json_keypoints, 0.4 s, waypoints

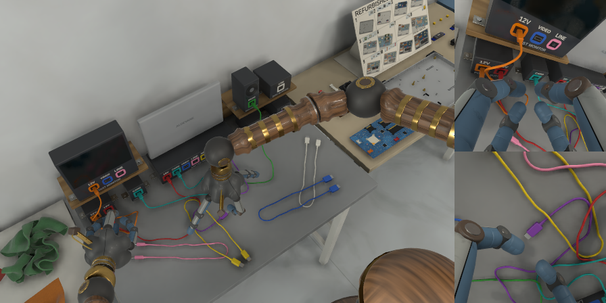R 648 215 64, 0 0 -100, 99 17 0, 29, tips 0 -24 163, 146 0 158, 0 24 162, -146 0 158. L 747 537 149, 81 -40 -43, 30 -36 88, 25, tips 0 22 179, 22 0 179, 0 -22 179, -22 0 179. Base. Camera 87 520 1184, 52 -31 -80, -56 -83 -5
{"right": {"points": [648.1, 215.4, 184.2, 624.0, 211.1, 64.2, 671.9, 219.2, 64.2], "thumb": [0.0, -24.1, 162.8], "index": [145.9, 0.1, 157.5], "middle": [0.0, 24.0, 162.5], "ring": [-145.7, 0.2, 157.7]}, "left": {"points": [649.7, 584.6, 201.2, 753.3, 528.7, 169.0, 740.0, 544.9, 129.3], "thumb": [0.0, 22.2, 178.8], "index": [22.2, 0.1, 178.7], "middle": [-0.3, -22.3, 178.7], "ring": [-22.0, 0.1, 178.8]}, "base": [0.0, 0.0, 0.000]}

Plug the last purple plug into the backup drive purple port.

{"right": {"points": [645.1, 225.2, 120.1, 621.4, 220.9, 0.1, 669.5, 229.4, 0.2], "middle": [0.1, 24.3, 161.8], "ring": [-145.5, 0.2, 157.9]}, "left": {"points": [649.7, 584.6, 200.8, 753.3, 528.7, 168.5, 740.0, 544.8, 128.9], "index": [22.3, -0.1, 178.4], "middle": [-0.3, -22.7, 178.4], "ring": [-21.8, 0.0, 178.2]}}
